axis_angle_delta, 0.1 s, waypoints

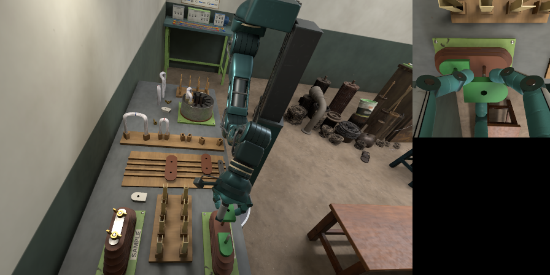R -11 551 167, 0 4 -100, -20 -98 -4, 39, tips 0 -21 152, 19 11 153, -35 20 152. Base. Camera 38 892 699, 10 -76 -64, -95 -25 16

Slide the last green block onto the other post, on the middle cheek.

position: -0.2 0.2 -0.3; rotation: -0.93 -0.11 0.34 2.2; gripper: 2.4; thumb: 0.0 0.1 0.0; index: -0.1 -0.1 0.0; middle: 0.4 -0.2 -0.1
base: 0.0 0.0 0.0
